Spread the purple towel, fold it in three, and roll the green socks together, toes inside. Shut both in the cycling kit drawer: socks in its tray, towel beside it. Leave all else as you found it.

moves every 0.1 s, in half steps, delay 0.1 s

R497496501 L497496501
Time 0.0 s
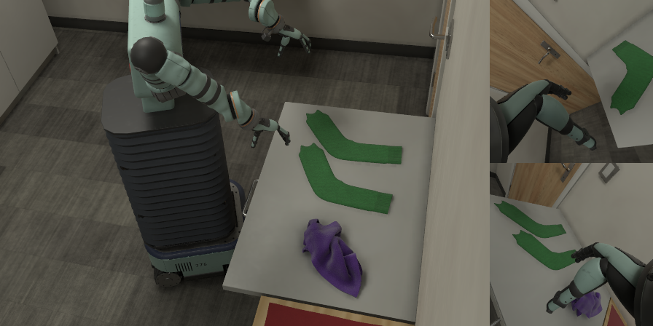C547 R484827571500600500599500511080t513490603i518589604m503590605e414728557 L508824674500600500401500489081t513510603i518411604m503410605e472799743

B500498499
B500492496
B499483493
R498500495 L498498495 B498475489
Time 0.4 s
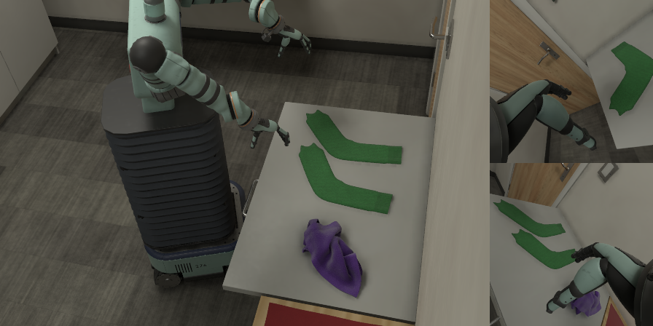C547 R483827569500600500599500510080t513490603i518589604m503590605e413728556 L508824672500600500401500490081t513510603i518411604m503410605e473799741

B498468486
B497460483
B497454480
B496448477
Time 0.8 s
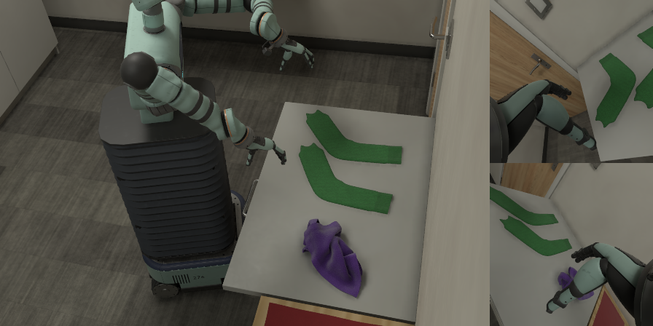C547 R479827549500600500600500506080t513490603i518589604m503590605e409728541 L509824650500600500400500494081t513510603i518411604m503410605e476799724

B496443475
B495439473
B495435471
B494433470
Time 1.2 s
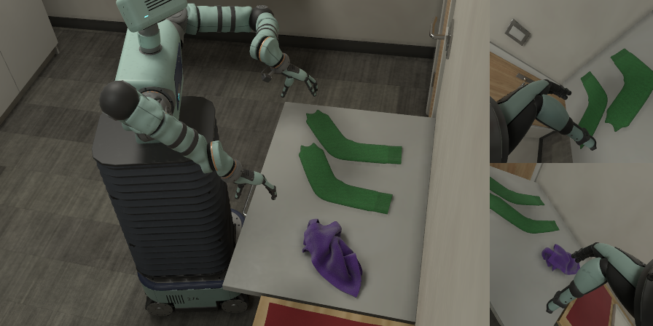C547 R471827516500600500600500498080t513490603i518589604m503590605e400728515 L508824615500600500400500502081t513510603i518411604m503410605e481799692

B494432470
B495432470
B495431470
B495433471
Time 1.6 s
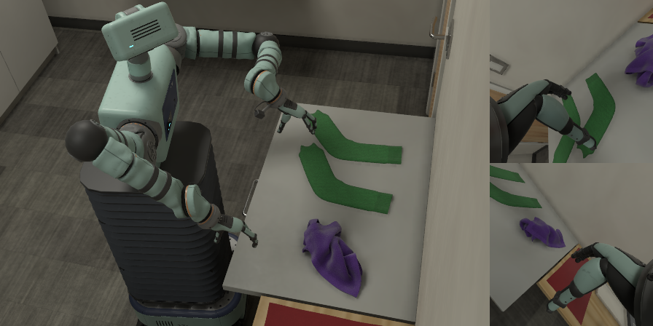C547 R457827478500600500599500488080t513490603i518589604m503590605e387728484 L504824573500600500401500512081t513510603i518411604m503410605e484799653

B495436472
B495440473
B495444475
B496449478
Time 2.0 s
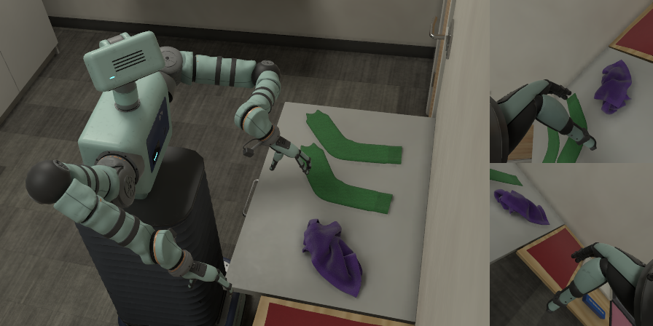C547 R441828445500600501598500480080t513490603i518589604m503590605e372728457 L496824535500600501402500520081t513510603i518411604m503410605e484799617

B497455480
B497462483
B498469486
B499476490
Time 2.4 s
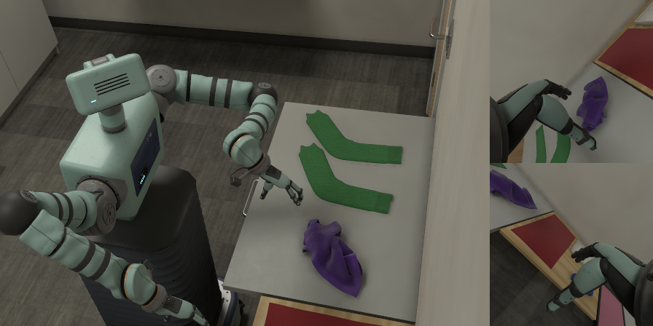C547 R429828423500600501597500474080t513490603i518589604m503590605e360728438 L489824510500600501403500526081t513510603i518411604m503410605e481799591

B499484493
B499493497
hold
hold
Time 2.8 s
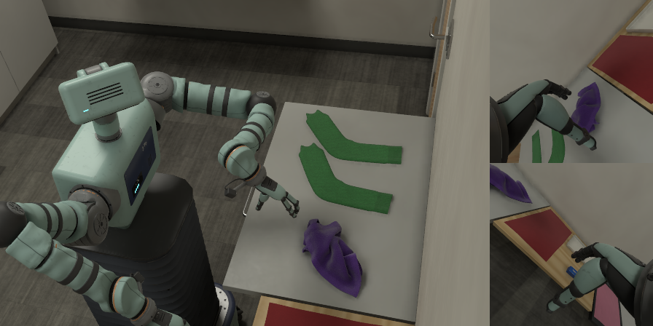C547 R425828417500600500596500473080t513490603i518589604m503590605e355728431 L486824503500600500404500528081t513510603i518411604m503410605e480799581

hold
hold
hold
hold
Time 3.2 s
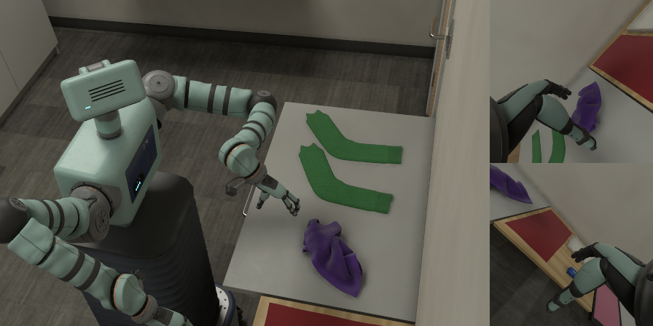C547 R425827418500600500596500473080t513490603i518589604m503590605e355728431 L487824504500600500404500528081t513510603i518411604m503410605e480799581

hold
hold
hold
hold
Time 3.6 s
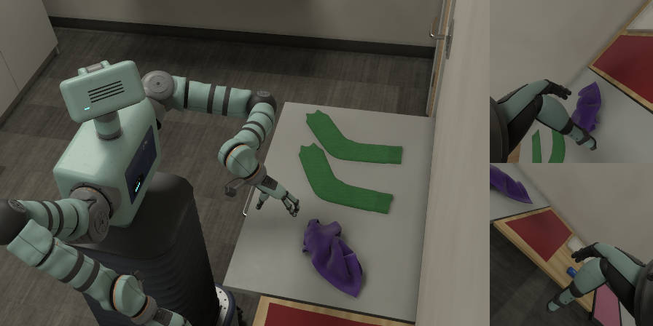C547 R425827418500600500596500473080t513490603i518589604m503590605e355728431 L487824504500600500404500528081t513510603i518411604m503410605e480799581

R499498502
R504502506503500497500
R515508511506502494500
R527516520509504492500
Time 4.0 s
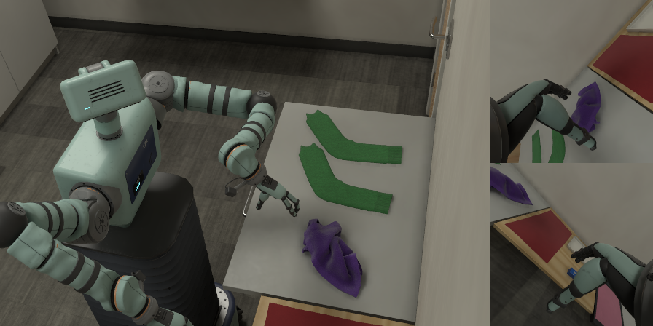C547 R426828418501600502596499472080t513490603i518589604m503590605e355729430 L487824504500600500404500528081t513510603i518411604m503410605e480799581

R537520527514504490500
R547522535518504485500
R557524545521506482500
R562522553525508481500
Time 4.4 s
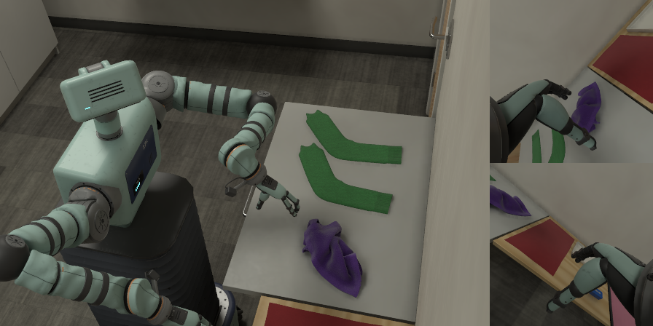C547 R436834425511599514595494469080t513490603i518589604m503590605e354741418 L487824504500600500404500528081t513510603i518411604m503410605e480799581

R568516561527510482500
R572510569530510481500
R573502578532510479500
R570494581534512482500
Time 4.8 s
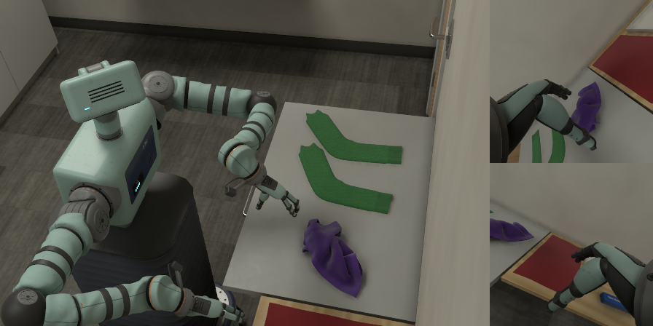C547 R454837441527589536590489459080t513490603i518589604m503590605e360775401 L487824504500600500404500528081t513510603i518411604m503410605e480799581

R566486580535512484500e551642488
R558482577534512486500e552636503
R551478574532512488500e552622514
R543474567529510489500e551606524
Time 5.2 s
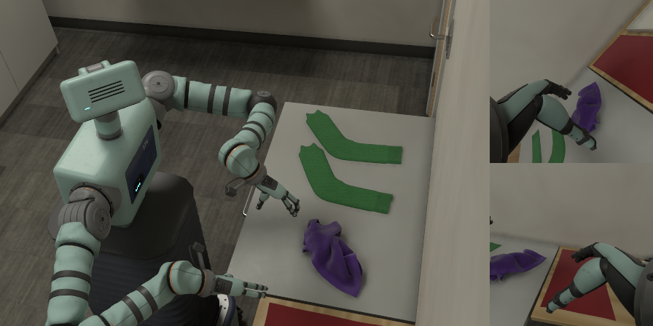C547 R467834457538576552586492449080t513490603i518589604m503590605e369797400 L487824504500600500404500528081t513510603i518411604m503410605e480799581

R533476558526508492500e545590528
R524478546523506495500e538572530
R517482536518504498500e529552527
R511486525511504498500e521532520
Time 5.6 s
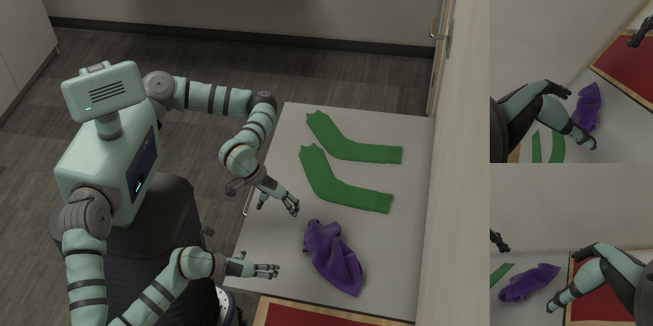C547 R474830468545563563582499443080t513490603i518589604m503590605e379817406 L487824504500600500404500528081t513510603i518411604m503410605e480799581

R504490514e511516510
hold
hold
hold
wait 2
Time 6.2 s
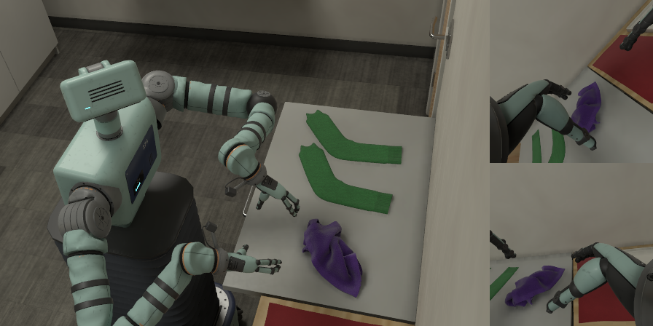C547 R475828470546561565582500442080t513490603i518589604m503590605e382821408 L487824504500600500404500528081t513510603i518411604m503410605e480799581

R496496505
R496494505
hold
hold
hold
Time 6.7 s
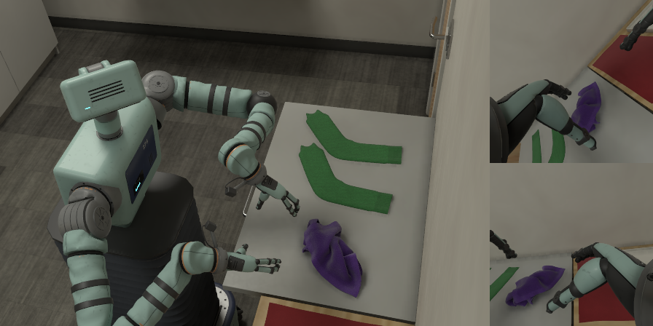C547 R475828471546561565582500442080t513490603i518589604m503590605e382821408 L487824504500600500404500528081t513510603i518411604m503410605e480799581

R499502502 L499500502e504494501
R499512502e502530507 L499512502e511478506
R499528502e503554510 L499530502e518476508
R501542503501500503500e506566508 L499542502499500502500e519484506
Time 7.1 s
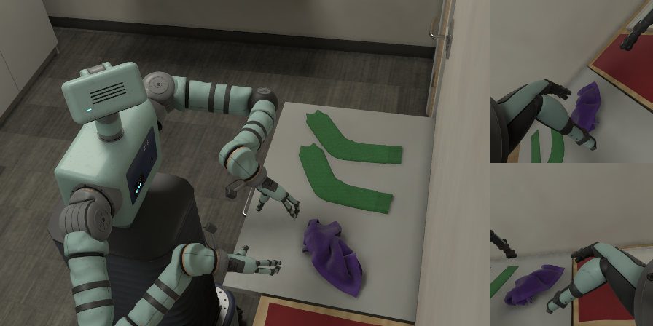C547 R475830471546561565582500442080t513490603i518589604m503590605e382824409 L487826504500600500404500528081t513510603i518411604m503410605e481797582

R501552503e503572510 L501550503e518494504
R499546502e502564507 L501544503e517502499
R497538503e506556502 L499538504e516508497
R497536503e508554501 L495536502e515510494
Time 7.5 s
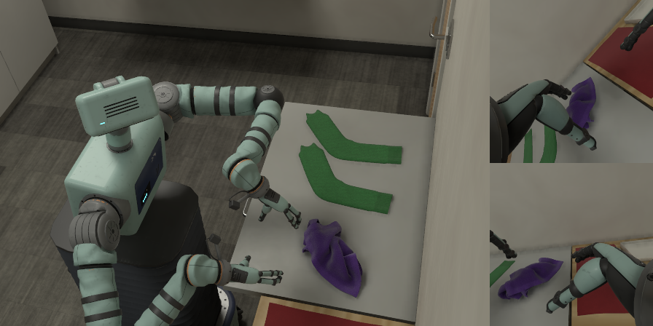C547 R476843471545561565582502442080t513490603i518589604m503590605e382842411 L487839504499600500404499528081t513510603i518411604m503410605e486796582

R499534504e509552499 L497534503e515510494
R499534504e511552499 L499534502e515510494
R499534502e511554499 L499532502e513508492
R499538502e509554499 L497530503e511504491
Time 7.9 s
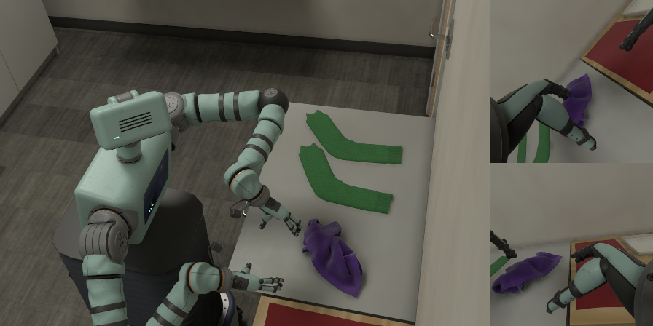C547 R476851471545561565582501442080t513490603i518589604m503590605e384850411 L487847503499600500404499528081t513510603i518411604m503410605e488797581

R502540501499500502500e513548494 L495524502e509496492
R501526503e515532493 L497510503501500498500e504484493
L497496503e499480497
R497496503500500500500 Le498490499
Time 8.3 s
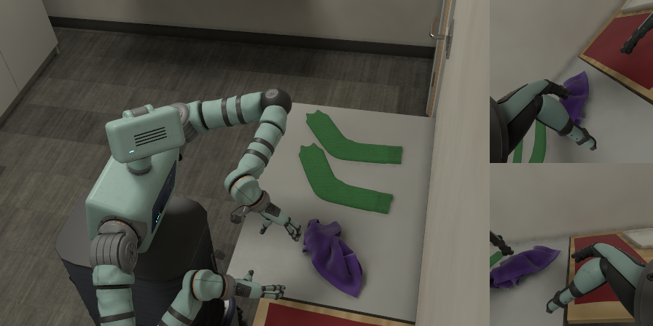C547 R476859470545561565582502442080t513490603i518589604m503590605e386860410 L487852504500600500404500528081t513510603i518411604m503410605e490796580

hold
hold
hold
L515506494500504500500t500495501i500505501m500505500
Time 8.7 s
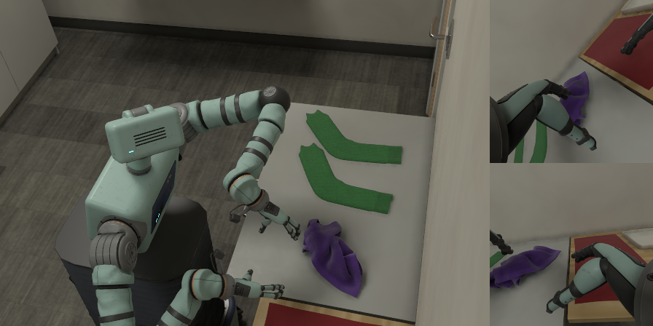C547 R476858471545561565582502442080t513490603i518589604m503590605e386860409 L486851504500600501404500528081t513510603i518411604m503410605e489794580

L529510489500510500500t500490501i500510501m500511500
L542514483498514499500t500489501i500512501m500512500
L551516479498516499500t500488500i500511500m500512500
L554518478500518500500t500489500i500511500m500512500
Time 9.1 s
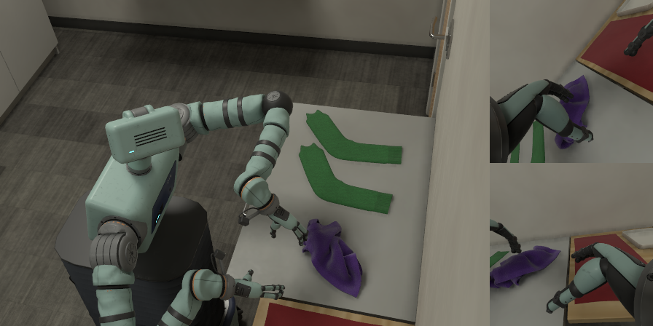C547 R476858471545561565582502442080t513490603i518589604m503590605e386860409 L496854500500600500407500537062t513498605i518424606m503423605e491802581

L555518476500518500500t500489500i500511500m500512500
L555518474498518499500t500488500i500511500m500512500
L555518476498518499500t500496500i500502500m500501500
L555518476498518499500t501486498i500508499m500504499
